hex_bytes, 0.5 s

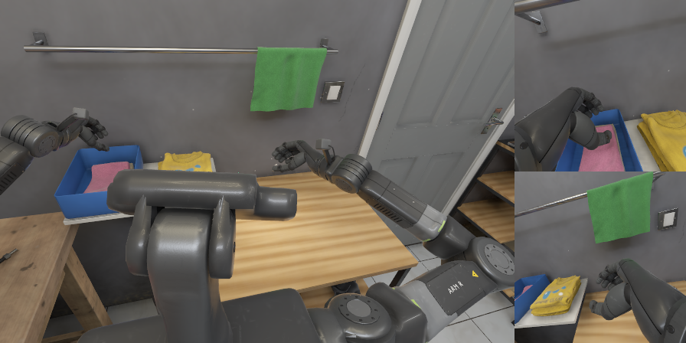R 81 412 635, -80 56 22, 7 -28 96, 35, tips 15 22 125, 21 72 125, 4 71 125, -13 72 122, -27 74 109. L -426 403 685, 32 80 51, 42 36 -83, 40, tips 15 -19 124, 21 -74 125, 4 -74 125, -13 -75 122, -28 -77 109. Base. Camera 731, 4 58 81, 100 -6 0

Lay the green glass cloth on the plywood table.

7FF803804800800800A1A800800800800800800800800800800800800800800800A259B06F68B3AAF60B946800800800800800800800800800800800800800800800800800800
